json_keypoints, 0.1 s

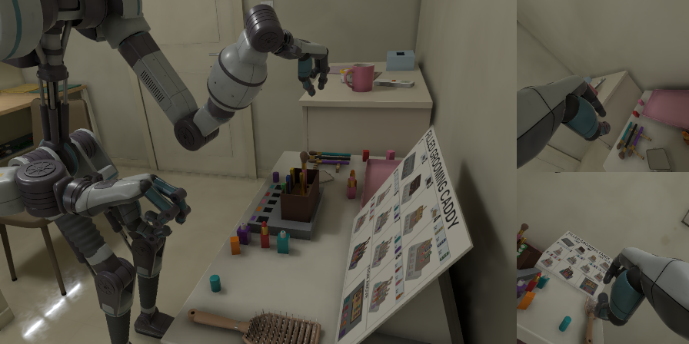R 529 -341 161, 67 6 -74, 74 7 67, 12, tips 24 36 133, 26 81 135, 9 54 93. L 688 220 295, 7 34 -94, -55 -77 -32, 4, tips 22 -40 153, 24 -76 155, 8 -54 93. Base. Camera 864 -794 528, -31 84 -44, 95 31 -7
{"right": {"points": [448.6, -348.3, 250.6, 516.8, -342.3, 150.8, 540.3, -340.1, 172.0], "thumb": [24.4, 35.6, 132.8], "index": [26.1, 81.1, 135.1], "middle": [8.9, 54.2, 92.6]}, "left": {"points": [679.1, 179.2, 407.7, 681.4, 210.8, 291.3, 694.6, 229.5, 299.2], "thumb": [21.5, -40.4, 153.2], "index": [23.8, -75.8, 154.8], "middle": [8.4, -54.3, 93.4]}, "base": [0.0, 0.0, 0.000]}

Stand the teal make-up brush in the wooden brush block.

{"right": {"points": [448.7, -348.2, 251.0, 517.0, -342.3, 151.3, 540.3, -340.1, 172.3], "thumb": [24.4, 35.5, 132.8], "index": [26.0, 80.5, 135.1], "middle": [8.9, 54.1, 92.7]}, "left": {"points": [674.3, 221.2, 373.6, 683.5, 241.8, 255.1, 694.0, 262.4, 262.0], "thumb": [21.5, -40.4, 153.4], "index": [23.8, -76.1, 154.7], "middle": [7.7, -54.2, 92.9]}, "base": [0.1, 0.2, 0.000]}
